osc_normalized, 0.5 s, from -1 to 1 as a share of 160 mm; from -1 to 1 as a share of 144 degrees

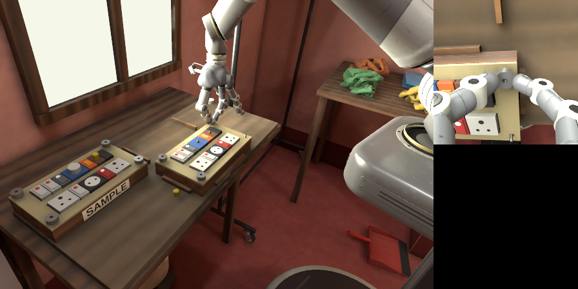R 633 85 95, -8 7 -99, 16 -98 -8, 15, tips 0 -20 175, 30 109 168, 0 18 177, -30 110 168. Camera 4 662 566, 59 -57 -57, -66 -75 7

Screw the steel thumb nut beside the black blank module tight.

[0.001, 0.005, 0.001, -0.033, 0.031, -0.436, 0.99, 0.000, 0.000, 0.000, 0.000, 0.000, 0.000, 0.000, -0.008, -0.004, 0.000, 0.000, 0.000]
